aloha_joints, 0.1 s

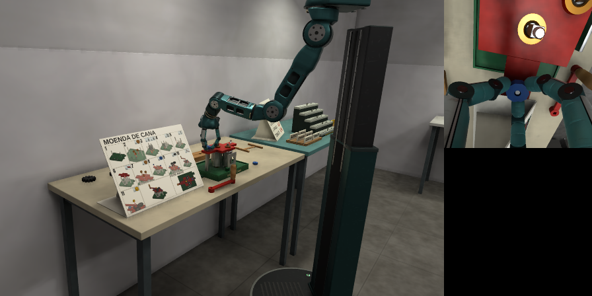R joints 24 19 83 -23 -69 -144, 487 -227 147, 0 0 -100, -52 85 0, 22, tips 0 -19 151, 16 9 151, -18 10 151. Torso joints 838. Base. Camera 508 1330 576, -6 -96 -27, -100 4 4
[0.425, 0.326, 1.447, -0.395, -1.198, -2.508, 0.15, 0.000, -0.019, 0.151, 0.016, 0.009, 0.151, -0.018, 0.010, 0.151, 0.838, 0.000, 0.000, 0.000]

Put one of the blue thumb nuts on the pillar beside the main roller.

[0.373, 0.402, 1.335, -0.623, -1.426, -2.018, 0.05, -0.001, 0.005, 0.137, -0.010, -0.008, 0.133, 0.010, -0.012, 0.128, 0.838, 0.000, 0.000, 0.000]
